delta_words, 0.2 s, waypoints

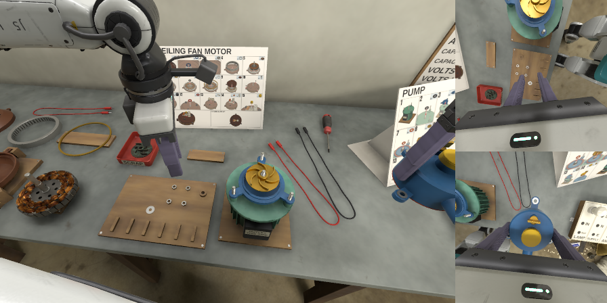R 375 299 213, 0 100 0, 99 0 -12, 108. L -109 332 270, 1 100 0, 20 0 -98, 36. Base. Head 15 48. Camera 560, 0 74 67, 100 0 0

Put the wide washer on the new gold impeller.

R left 1 up 5 near 1 tipaway 0 close 10 L left 63 down 11 ccw 7 B500500500 E501500
